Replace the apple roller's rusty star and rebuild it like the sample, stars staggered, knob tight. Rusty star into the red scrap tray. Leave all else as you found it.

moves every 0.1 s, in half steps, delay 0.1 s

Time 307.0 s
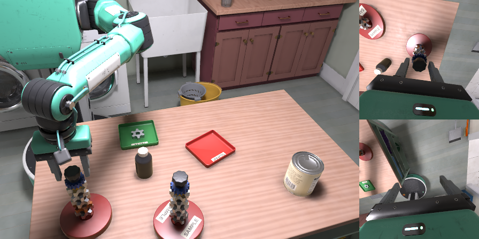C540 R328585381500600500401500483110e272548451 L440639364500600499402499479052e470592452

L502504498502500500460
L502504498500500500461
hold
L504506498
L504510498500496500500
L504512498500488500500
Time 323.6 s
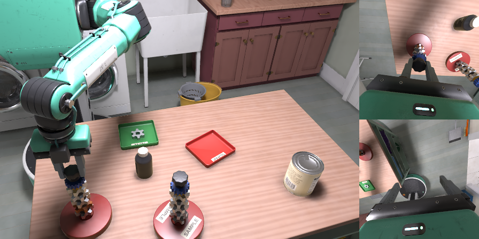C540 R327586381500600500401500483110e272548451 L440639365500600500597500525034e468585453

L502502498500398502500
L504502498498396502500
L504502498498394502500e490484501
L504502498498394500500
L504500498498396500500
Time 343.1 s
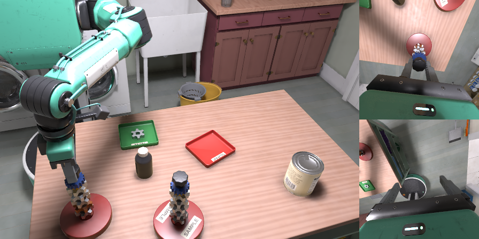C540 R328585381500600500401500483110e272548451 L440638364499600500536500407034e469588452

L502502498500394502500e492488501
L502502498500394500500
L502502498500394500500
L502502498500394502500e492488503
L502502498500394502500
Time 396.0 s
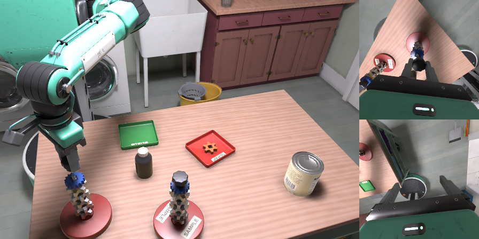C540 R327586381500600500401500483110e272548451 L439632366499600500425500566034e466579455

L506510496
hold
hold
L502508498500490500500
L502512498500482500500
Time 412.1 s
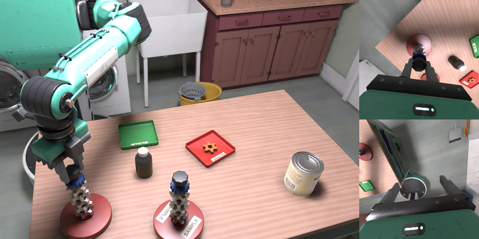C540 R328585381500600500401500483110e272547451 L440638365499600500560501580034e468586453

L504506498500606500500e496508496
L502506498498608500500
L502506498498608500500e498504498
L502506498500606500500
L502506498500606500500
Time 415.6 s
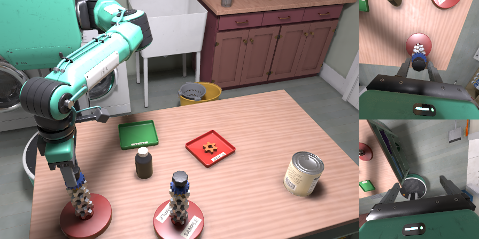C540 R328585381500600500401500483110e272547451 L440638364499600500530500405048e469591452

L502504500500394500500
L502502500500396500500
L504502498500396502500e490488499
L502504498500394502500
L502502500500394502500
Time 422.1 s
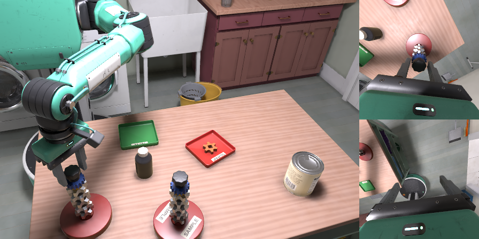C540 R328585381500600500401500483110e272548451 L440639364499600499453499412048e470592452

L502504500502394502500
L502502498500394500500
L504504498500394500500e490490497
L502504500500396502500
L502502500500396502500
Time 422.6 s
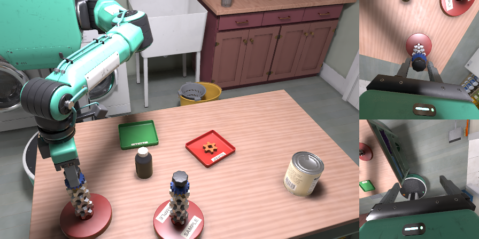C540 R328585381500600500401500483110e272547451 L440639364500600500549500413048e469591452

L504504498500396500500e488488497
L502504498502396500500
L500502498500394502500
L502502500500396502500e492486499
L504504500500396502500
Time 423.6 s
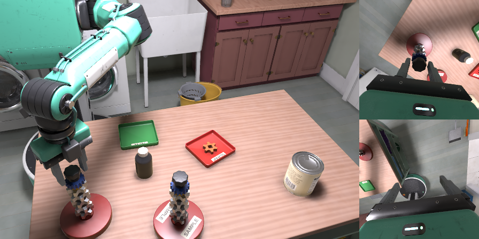C540 R328585381500600500401500483110e272547451 L440639364499600500560501580048e468587453

L502504498500396500500
L502502498500394500500
L502502498500396502500e488486499
L502502500500400502500
L502502500500418500500
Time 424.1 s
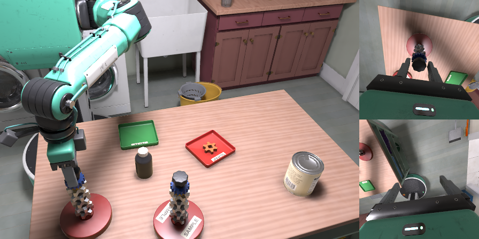C540 R328586381500600500401500483110e272547451 L440639364499600499466500594048e468584453

L502504498500440500500
L502504498500468500500
hold
hold
hold
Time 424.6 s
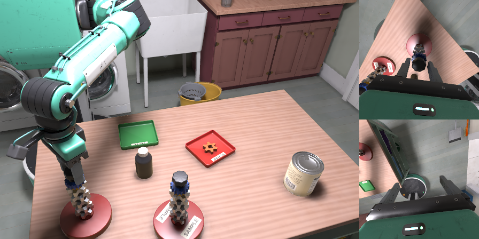C540 R328585381500600500401500483110e272547451 L440639365500600499427500568048e467583453

L504504498500522500460e490496495
L504506498500548500460
L502508500500576500460
L502508500500598500500e498508494
L502510500500608500500e498506496
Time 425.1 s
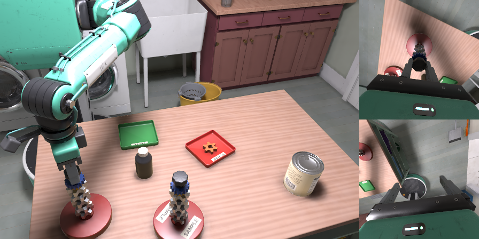C540 R328585381500600500401500483110e272547451 L440639364499600499462500593034e468584453

L502512500500612500500e498508496
L504512500500610500500e498510494
L504512500500610498500e500510498
L504512500500612498500e500510498
L504512500500612500500e500510498
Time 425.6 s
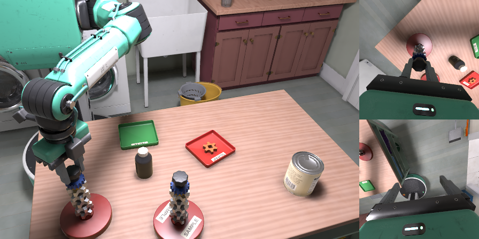C540 R327585381500600500401500483110e272547451 L440639364499600500560501580034e468586453

L504512500500610500500e498510494
L504512500500610500500e498510496
L504512500500610500500e498510496
L506512500500610498500e498508496
L506512498500612498500e498510498
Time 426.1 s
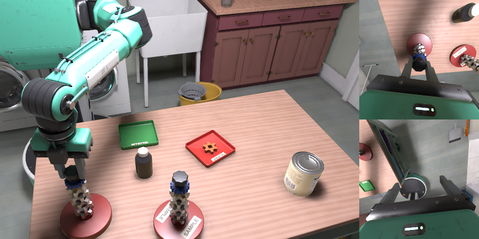C540 R327586381500600500401500483110e272548451 L440639364499600500599501488034e469589452

L506512498500610498500e496508496
L506512498500610498500e496504498
L506512498498610498500e500506498
L506512498498610498500e500508496
L506512498498612498500e500506498
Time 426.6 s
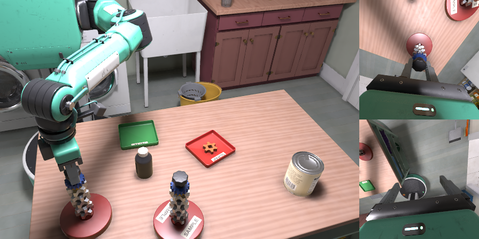C540 R327586381500600500401500483110e272548451 L440639364499600500540501408034e469591452

L504512498498610498500e500506498
L504512496498610500500e498506498
L504512496498608500500e498506498
L504512496498606500500e500508500
L504512496498592500500e500504500
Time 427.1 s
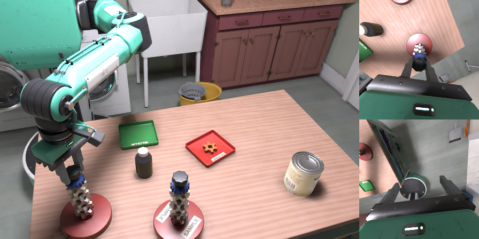C540 R327585381500600500401500483110e272548451 L440639364500600501442500419034e469593452

L504512496498574500500
L504512496498566500500
L504512498498562502500
L502512498498558502500
L502512498498554502500e500498498
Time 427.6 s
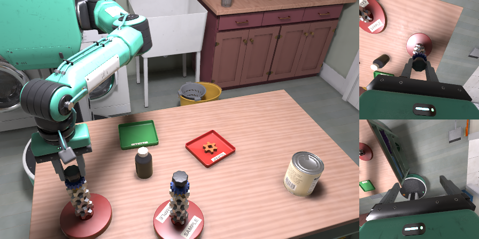C540 R328585381500600500401500483110e272548451 L440639365500600501404500473034e469594451

L502512498498546502500
L502512498498534502500
L502512498498520502500
hold
hold
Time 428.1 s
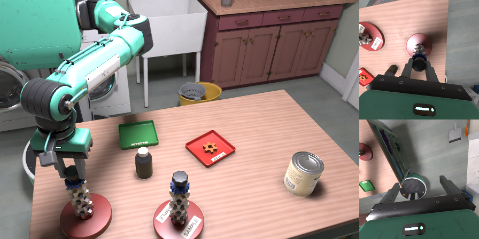C540 R328585381500600500401500483110e272548451 L440639365500600500400500505034e470594452

L502510496500478502514
L502506496500452502500
L502504498500424502500e494492498
L502500500500404502500
L502500500500398500500
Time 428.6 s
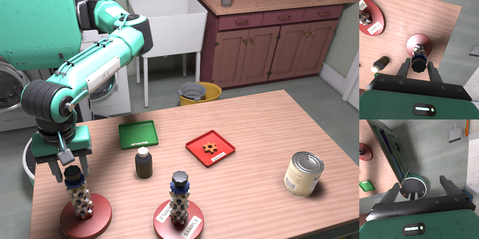C540 R328586381500600500401500483110e272548451 L440640364500600500407500463048e470594452

L502502498500396500500e492490501
L502504498500394500500
L502502498500394500500
L502502500500396502500e494492498
L504502500500394502500
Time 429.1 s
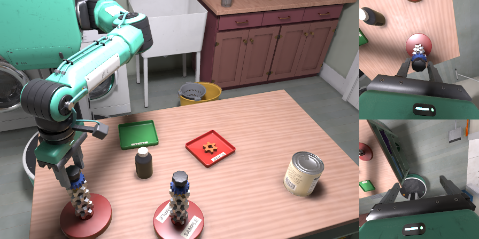C540 R328585381500600500401500483110e272547451 L440639364500600500481500402048e470593452

L504502500500394500500e492488499
L502504498502396500500
L500504498500396502500
L502504498500396502500e492490499
L504504500500392500500
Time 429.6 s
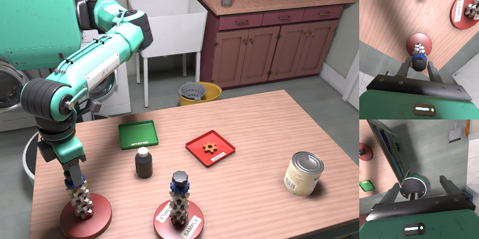C540 R327586381500600500401500483110e272547451 L440639364499600500572500430048e470591452

L502502500500394500500
L502502498500396502500e490488499
L504502498500394502500
L502502498500394500500
L502504500502394500500e490490501
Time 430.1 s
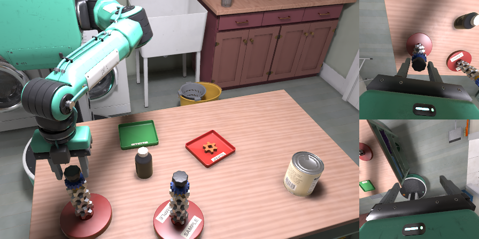C540 R328585381500600500401500483110e272548451 L440639364499600499597501523048e469589453

L502504500500394502500
L502502498500396502500e490488499
L504502498500394502500
L502502498500396500500
L502504500500394500500e488486497
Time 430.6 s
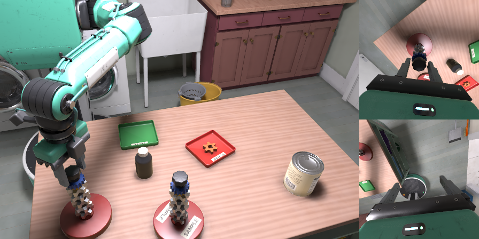C540 R328585381500600500401500483110e272547451 L440639364499600500533501594048e468586453

L502504500500394502500
L502502498500396502500
L504502498500398500500e486486499
L502502498500416500500
L500502498500440500500
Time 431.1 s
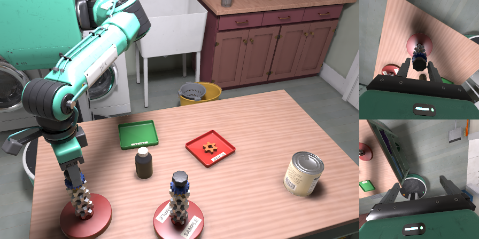C540 R328586381500600500401500483110e272548451 L440639364500600500441500581048e467584453

L502504498500468500500
hold
hold
hold
L502504500500522502460
L502506500500546500460
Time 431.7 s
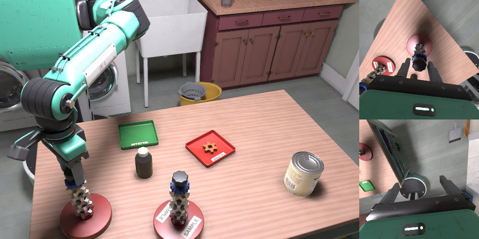C540 R328585381500600500401500483110e272548451 L440639364500600499426500567048e467583453

L504508498500558500460e494500496
L504510498500560500500
L502512498500562498500
L502514498500564498500
L502514498500564500500
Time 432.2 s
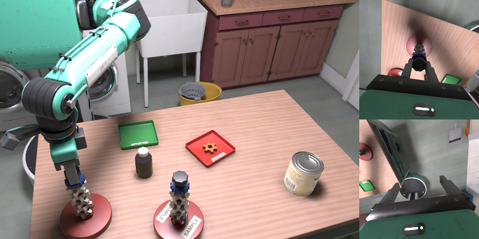C540 R327585381500600500401500483110e272547451 L440639364499600500468500595034e468585453

L502514498500566500500e496504498
L502514500500564500500e496500498
L502514500500564500500
L502514500500564500500
L502514500500564500500
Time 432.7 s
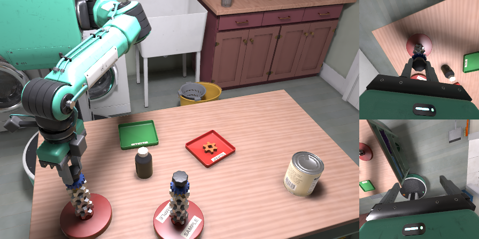C540 R327586381500600500401500483110e272548451 L440639364499600500527500596034e468586453

L502514500500564500500
L502514500500564500500e498502498
L502514500500564500500e498500500
L502514500500562500500e498504498
L502514500500564500500e498506498
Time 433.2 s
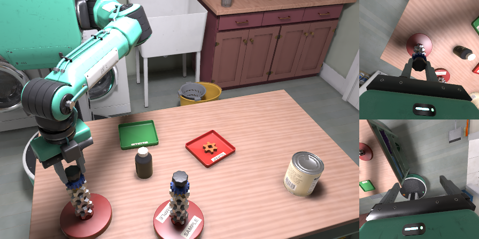C540 R328585381500600500401500483110e272547451 L440639364499600500577501564034e468587453

L502514500500564500500e498506498
L502514500500562500500e498506496
L502514500500564500500e498506496
L502514500500564500500e498506496
L502514500502564500500e496506498
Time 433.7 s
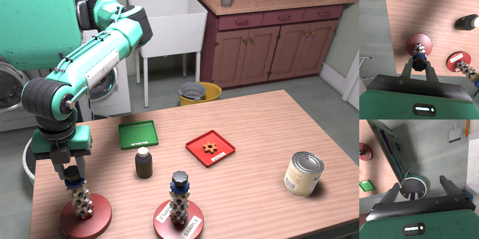C540 R328585381500600500401500483110e272548451 L440639364499600499600501509034e469589453

L504514500502564500500
L504514500500564498500
L504514500500564498500
L504514500502564498500
L504514500500564498500e494498496
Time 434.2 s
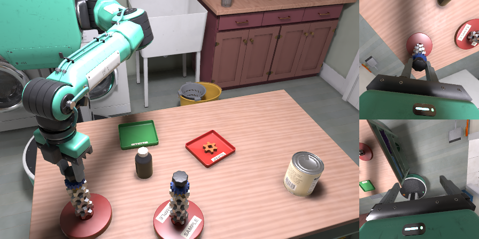C540 R327585381500600500401500483110e272547451 L440639364499600499587501451034e470590452

L504514500500562498500
L504514500500564498500
L504514500500564498500
L504514500500564498500
L504514500500562498500
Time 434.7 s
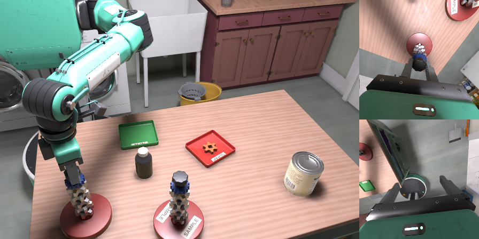C540 R327585381500600500401500483110e272548451 L440639364498600500545501411034e470591452

L504514500500546498500e496498500
L504514500498530498500
L504514500498522498500
L504514500498522498500
L504514500498522498500
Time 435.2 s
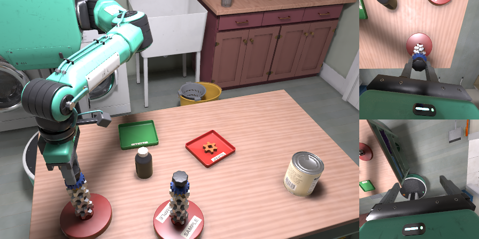C540 R327585381500600500401500483110e272548451 L440639364499600500508500400034e469592452

L502504498500496500500
hold
hold
hold
hold
L504508500500512500500
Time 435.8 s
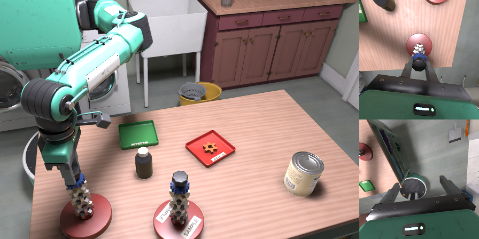C540 R328585381500600500401500483110e272548451 L440639364499600500505500400034e469592452

L504514500500524500500
L502514500500530500500
L502514498500530500500
L502514498500520500500
hold
